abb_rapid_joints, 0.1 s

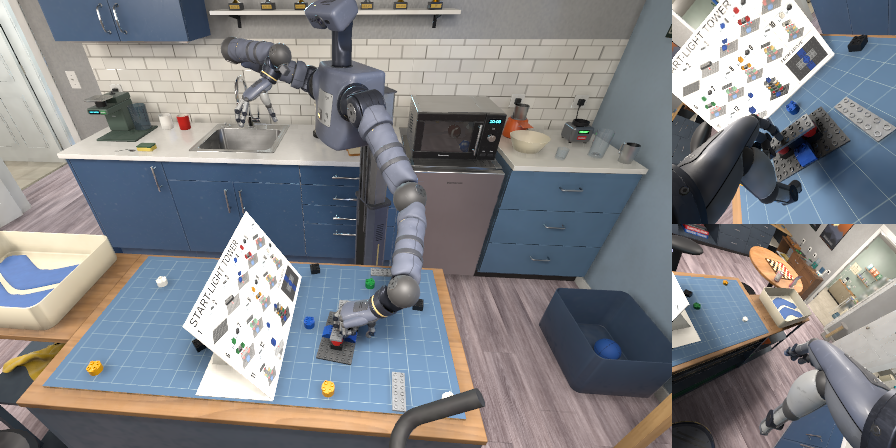R joints 112 16 -79 126 82 -104 107, 371 8 447, 0 0 -100, 100 0 0, 96, tips 15 -12 123, 21 106 124, 4 106 125, -13 107 122, -28 104 102. L joints -6 55 29 46 91 -81 -95, 327 667 70, 4 -2 -100, -80 60 -4, 45, tips 14 -6 121, 15 -88 122, 6 -43 74, -10 -41 66, -21 -40 59. Torso joints 904. Base. Camera 600 1169 819, -33 -75 -57, -91 41 -1
T_ROB_R: MoveAbsJ [111.9,16.3,-79.1,126.0,81.8,-103.6,107.3], vmax, fine, tool0;
T_ROB_R: g_MoveTo 96.0;
T_ROB_R: Set_thumb [14.9,-12.0,123.1];
T_ROB_R: Set_index [21.1,105.7,124.2];
T_ROB_R: Set_middle [3.9,106.3,125.3];
T_ROB_R: Set_ring [-12.5,106.7,121.6];
T_ROB_R: Set_little [-28.2,104.4,102.2];
T_ROB_L: MoveAbsJ [-5.7,55.4,28.7,45.9,91.2,-81.2,-95.2], vmax, fine, tool0;
T_ROB_L: g_MoveTo 45.0;
T_ROB_L: Set_thumb [14.3,-5.8,121.3];
T_ROB_L: Set_index [14.8,-88.2,121.7];
T_ROB_L: Set_middle [6.0,-43.4,74.3];
T_ROB_L: Set_ring [-9.7,-40.5,66.1];
T_ROB_L: Set_little [-21.0,-39.5,59.1];
Set_torso [903.6];
Set_base [0.0,0.0,0.0];

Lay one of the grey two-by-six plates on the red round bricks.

T_ROB_R: MoveAbsJ [111.9,16.5,-79.1,126.1,81.9,-103.6,107.3], vmax, fine, tool0;
T_ROB_L: MoveAbsJ [-9.7,56.1,28.9,51.4,91.2,-79.8,-90.5], vmax, fine, tool0;
T_ROB_L: g_MoveTo 45.1;
T_ROB_L: Set_thumb [13.8,-6.0,121.2];
T_ROB_L: Set_index [14.3,-87.4,123.6];
T_ROB_L: Set_middle [6.0,-43.5,74.4];
T_ROB_L: Set_ring [-9.8,-40.5,66.2];
T_ROB_L: Set_little [-20.8,-39.5,59.1];
Set_base [0.1,0.0,0.0];
